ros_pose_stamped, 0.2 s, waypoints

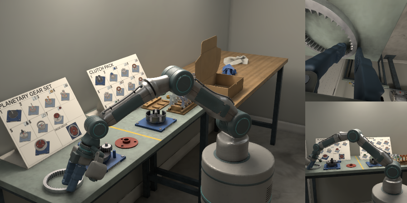R 428 694 22, 21 46 -86, -91 41 -1, 28. Base. Camera -450 1593 838, 46 -81 -36, -87 -49 -2
pose: {position: {x: 0.4282, y: 0.6944, z: 0.0225}, orientation: {x: -0.525, y: 0.811, z: 0.139, w: 0.220}}
gripper: {position: 0.0279}
base: {forward: 0.0000, left: 0.0000, turn_left: 0.000}

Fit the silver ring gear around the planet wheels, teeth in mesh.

pose: {position: {x: 0.4289, y: 0.6937, z: 0.0160}, orientation: {x: -0.520, y: 0.814, z: 0.139, w: 0.218}}
base: {forward: -0.0001, left: -0.0009, turn_left: 0.000}
